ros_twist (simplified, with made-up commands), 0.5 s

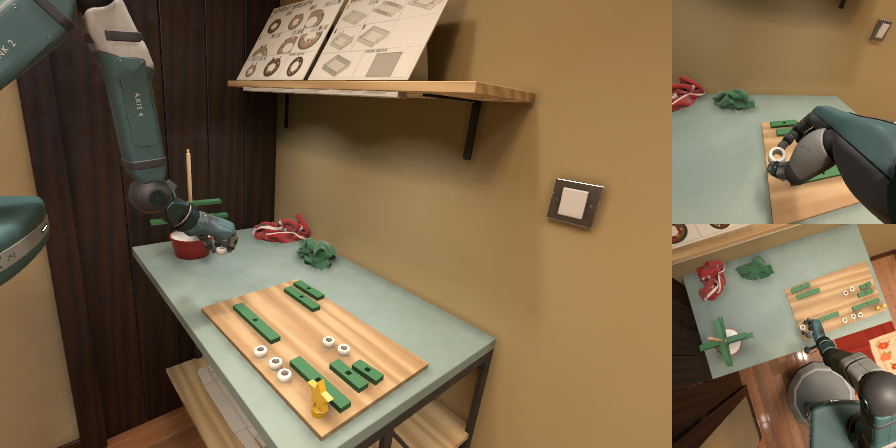R 466 224 164, 11 53 -84, 98 -19 0, 10, tips 15 29 124, 16 66 125, 6 44 64. Base. Camera 413 -659 520, 35 88 -30, 93 -35 8

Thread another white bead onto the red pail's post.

twist: {linear: {x: -0.034, y: 0.189, z: 0.133}, angular: {x: -0.01, y: 0.00, z: 0.37}}
gripper: {position: 0.000}
thumb: {thumb_x: 0.000, thumb_y: 0.000, thumb_z: 0.000}
index: {index_x: 0.000, index_y: 0.000, index_z: 0.000}
middle: {middle_x: 0.000, middle_y: 0.000, middle_z: 0.000}
cmd_vel: {linear: {x: 0.000, y: 0.000}, angular: {z: 0.000}}
